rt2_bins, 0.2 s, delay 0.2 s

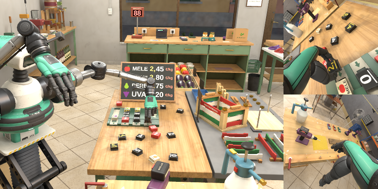R 515 -153 462, 0 0 -100, 100 0 0, 96, tips 15 -12 123, 21 106 124, 4 106 125, -13 107 122, -28 104 102. L 354 592 58, 1 0 -100, -56 83 -1, 35, tips 15 -23 124, 23 -72 126, 6 -73 124, -10 -42 56, -22 -41 51. Base. Camera 1191 -678 775, -54 77 -35, 82 58 2

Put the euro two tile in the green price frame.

0 128 128 128 128 128 128 0 128 128 128 128 128 128 128 128 128 128 128 128 128 128 128 127 129 121 129 125 129 203 128 128 128 128 128 128 128 128 128 128 128 128 128 128 128 128 128 128
